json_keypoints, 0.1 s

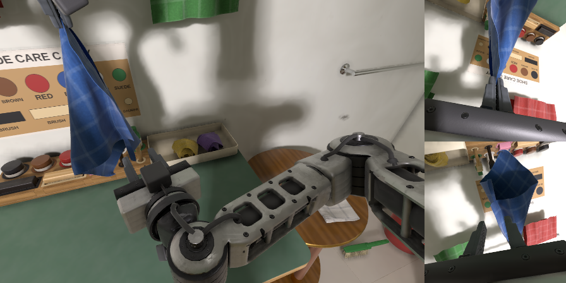R 418 64 1017, 92 40 -6, -40 92 -1, 34. L 507 143 1231, 70 25 -67, -33 94 1, 2. Base. Head -10 37. Camera 126 -15 1265, 79 -14 -60, -17 -99 0
{"right": {"points": [308.1, 16.8, 1024.7, 428.8, 39.4, 1017.4, 407.2, 89.3, 1017.0]}, "left": {"points": [422.9, 113.0, 1311.3, 503.2, 153.6, 1231.1, 510.5, 133.0, 1231.0]}, "base": [0.0, 0.0, 0.000], "head": [-0.173, 0.645]}

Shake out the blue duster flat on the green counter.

{"right": {"points": [320.1, 2.1, 1028.3, 438.9, 33.0, 1019.6, 413.8, 81.3, 1019.1]}, "left": {"points": [422.9, 112.7, 1311.4, 502.9, 154.0, 1231.2, 510.6, 132.4, 1231.0]}, "base": [0.0, 0.1, 0.000], "head": [-0.173, 0.643]}
